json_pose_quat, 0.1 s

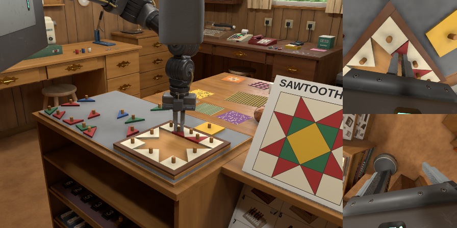R 425 -435 1302, 0 0 -100, 0 -100 0, 110. L 471 390 849, 0 0 -100, 99 -15 0, 10. Base. Camera 417 -657 1318, 3 93 -37, 100 -3 0
{"right": {"position": [0.425, -0.435, 1.302], "rotation": [0.000, -1.000, 0.000, 0.000], "gripper": 0.110}, "left": {"position": [0.471, 0.390, 0.849], "rotation": [0.001, -0.760, -0.650, 0.003], "gripper": 0.010}, "base": [0.000, 0.000, 0.000]}

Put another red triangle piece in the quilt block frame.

{"right": {"position": [0.425, -0.434, 1.302]}, "left": {"position": [0.471, 0.391, 0.848], "rotation": [0.001, -0.757, -0.654, 0.003], "gripper": 0.023}}
